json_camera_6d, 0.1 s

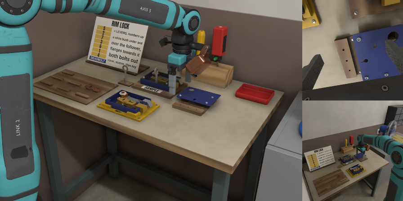R 101 -55 1181, 0 88 48, 54 -40 74, 104. Camera 582, 0 -88 -47
{"arm": {"position": [0.101, -0.055, 1.181], "rotation": [-0.842, -0.260, 0.473, 0.540, -0.401, 0.740], "gripper": 0.104}}

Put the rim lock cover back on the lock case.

{"arm": {"position": [0.160, -0.053, 1.198], "rotation": [-0.841, -0.256, 0.477, 0.541, -0.403, 0.738], "gripper": 0.104}}
